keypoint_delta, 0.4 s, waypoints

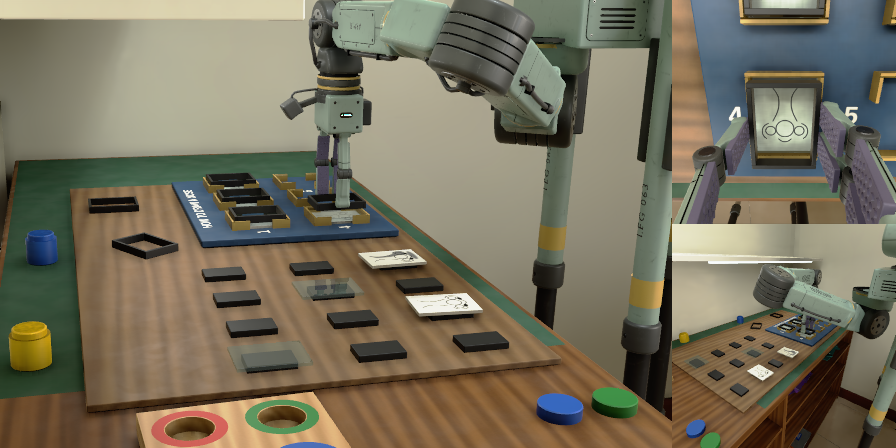R 9 343 1400, 0 100 0, -27 0 96, 55. Base. Camera 1209, 1 27 96, 100 -2 0

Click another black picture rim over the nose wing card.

R500504500498500509502500491 B500500500
